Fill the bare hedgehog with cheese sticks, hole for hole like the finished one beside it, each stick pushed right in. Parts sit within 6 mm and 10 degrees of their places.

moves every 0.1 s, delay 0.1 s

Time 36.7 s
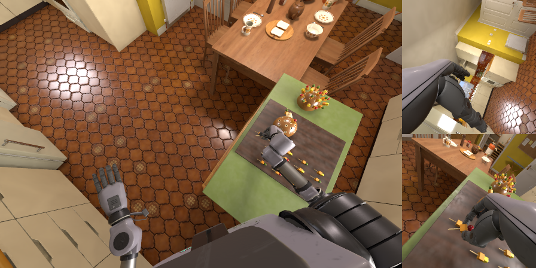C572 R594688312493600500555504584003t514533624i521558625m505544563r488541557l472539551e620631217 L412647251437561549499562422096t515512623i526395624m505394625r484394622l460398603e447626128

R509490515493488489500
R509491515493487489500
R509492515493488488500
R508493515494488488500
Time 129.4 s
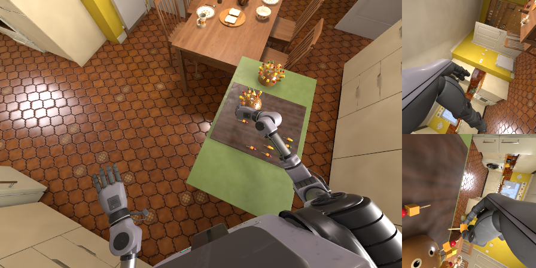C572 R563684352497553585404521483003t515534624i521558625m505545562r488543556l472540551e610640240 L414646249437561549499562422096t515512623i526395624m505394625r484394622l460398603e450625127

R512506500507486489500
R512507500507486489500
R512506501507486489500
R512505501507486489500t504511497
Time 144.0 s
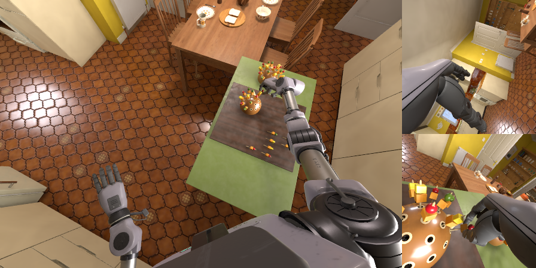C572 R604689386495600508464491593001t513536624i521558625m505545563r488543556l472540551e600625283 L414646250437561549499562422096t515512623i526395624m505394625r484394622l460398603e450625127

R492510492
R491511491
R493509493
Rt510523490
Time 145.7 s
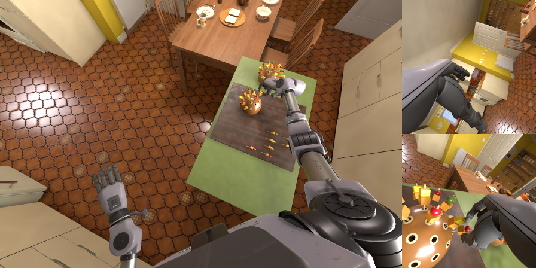C572 R604685384495600508464491593013t514527624i522565625m505544568r488541561l473538556e603626280 L414646250437560549499562422096t515512623i526395624m505394625r484394622l460398603e450625127

R516483485500513506500t500499501i500502501m500499505
R516489473499516507500m500499504l500500502
R511495462498517508500t500499500i500502500r500500501
R502503453497516509500
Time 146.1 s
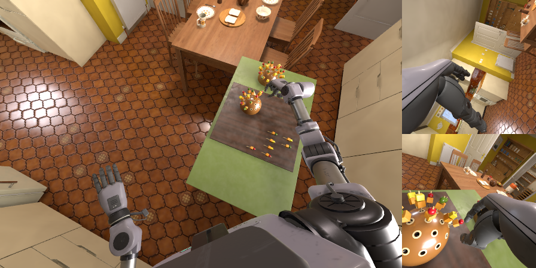C572 R609680373487599509487490599014t514526625i522567626m505543574r489540565l473538559e618626264 L414646250437561549499562422096t515512623i526395624m505394625r484394622l460398603e450625127

R494509450496515510500
R488512449495515511500
R486513451496514511500
R485514451496512512500
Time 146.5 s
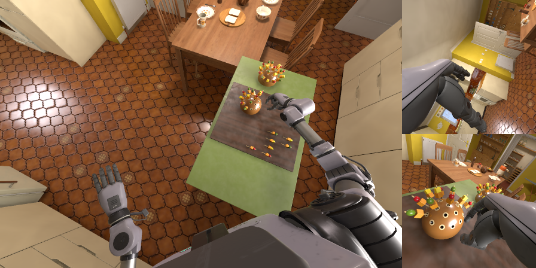C572 R605684352475597507510495599014t514526624i522567625m505543574r489540566l473538559e631621245 L414646250437561549499562422096t515512623i526395624m505394625r484394622l460398603e450625127

R484515451496511512500
R483515453496510512500
R482515454496508511500
R485513458496506510500
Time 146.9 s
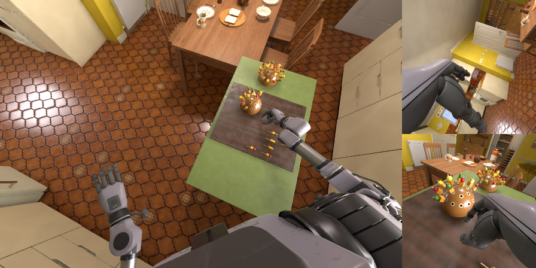C572 R597690331460591507525503597014t514526624i522567625m505543574r489540566l473538559e635618230 L414646249437561549499562422096t515512623i526395624m505394625r484394622l460398603e450625127

R488511466497504508500
R493506482499502504500
hold
R500500500
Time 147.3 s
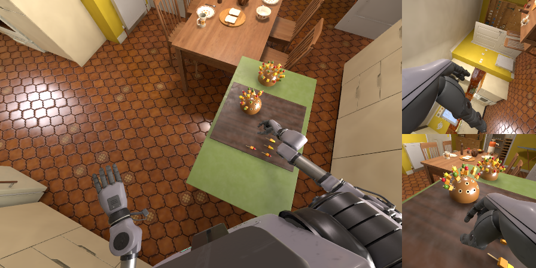C572 R593693321454589507528507596014t514526624i522567625m505543574r489540566l473538559e635618223 L414646249437561549499562422096t515512623i526395624m505394625r484394622l460398603e450625127

hold
hold
hold
B501501496
B504505484
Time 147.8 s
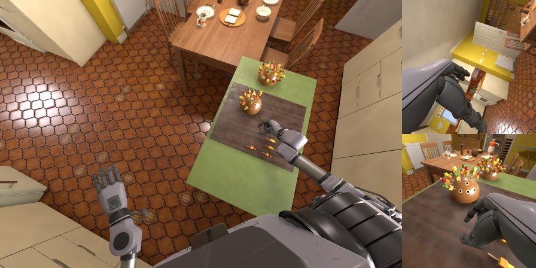C572 R593693321454589507528508596014t514526624i522567625m505543574r489540566l473538559e635618223 L414646250437561549499562422096t515512623i526395624m505394625r484394622l460398603e449625127

B509510468
B513514453
B516517441
B518519434
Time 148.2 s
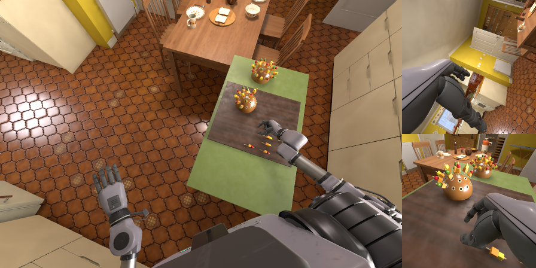C572 R593692317454589508531508595014t514526624i522567625m505543574r489540566l473538559e631616216 L411644252439560551496562422096t515512623i526395624m505394625r484394622l460398603e440623130

B519519433
B517518437
B515516444
B512513454
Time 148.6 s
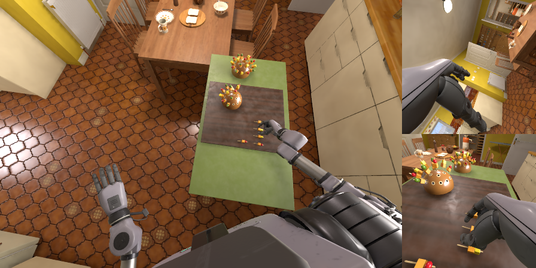C572 R596689316454588509533508594014t514526624i522567625m505543574r489540566l473538559e633613214 L414642253439560552495562422096t515512623i526395624m505394625r484394622l460398603e441621131

B508508470
B503503487
hold
hold
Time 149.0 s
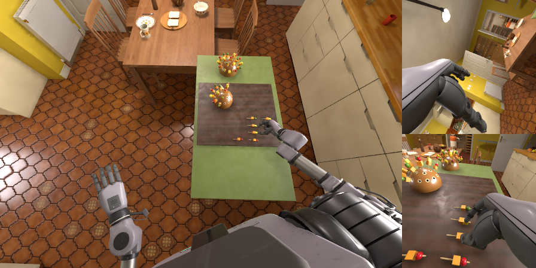C572 R587691322454589507528507596014t514526624i522567625m505543574r489540566l473538559e629615224 L408644250437561549499562422096t515512623i526395624m505394625r484394622l460398603e443623127

hold
hold
hold
R501505487498503504500
